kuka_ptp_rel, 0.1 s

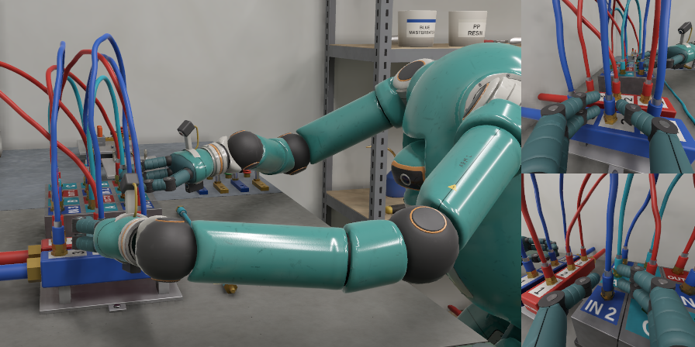R joints 78 32 -52 100 0 -44 147, 648 100 127, 80 58 -15, 59 -81 6, 23, tips 0 -20 145, 12 20 147, -12 20 147. L joints 57 61 -14 60 138 -65 3, 662 317 110, 48 -87 -15, -88 -47 -10, 21, tips 0 19 145, 12 -19 146, -12 -18 146. Torso joints 404. Base. Camera 469 1307 395, -3 -98 -20, -100 3 0

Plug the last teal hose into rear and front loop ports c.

R: PTP_REL {A1 0.04, A2 0.97, A3 -0.13, A4 1.73, A5 1.42, A6 -1.42, A7 -0.39}
L: PTP_REL {A1 -0.19, A2 0.89, A3 -0.09, A4 0.30, A5 -0.19, A6 -0.33, A7 0.56}
L: GRIP(21.7)
